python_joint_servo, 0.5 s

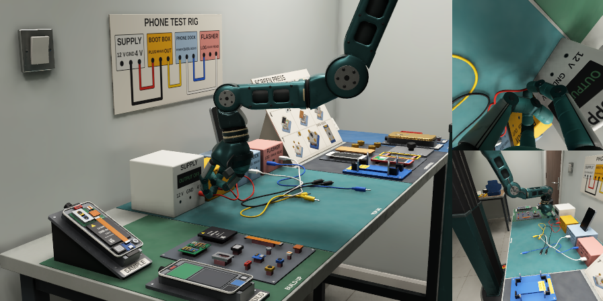R joints -26 13 74 4 -96 24, 462 164 39, 49 2 -87, 87 4 49, 15, tips 0 29 106, 6 4 150, -10 6 153. Torso joints 819. Base. Camera -382 1264 454, 58 -79 -22, -81 -59 -1
arm.servo_j([-0.456, 0.221, 1.288, 0.076, -1.680, 0.413])
arm.gripper.move(0.015)
arm.move_thumb(0.000, 0.029, 0.106)
arm.move_index(0.006, 0.004, 0.150)
arm.move_middle(-0.010, 0.006, 0.153)
torso.move(0.819)
base.move(0.000, 0.000, 0.000)

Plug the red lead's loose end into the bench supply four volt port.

arm.servo_j([-0.457, 0.219, 1.289, 0.073, -1.671, 0.411])
arm.gripper.move(0.032)
arm.move_index(0.016, 0.010, 0.149)
arm.move_middle(-0.021, 0.012, 0.152)
base.move(0.000, 0.000, 0.001)
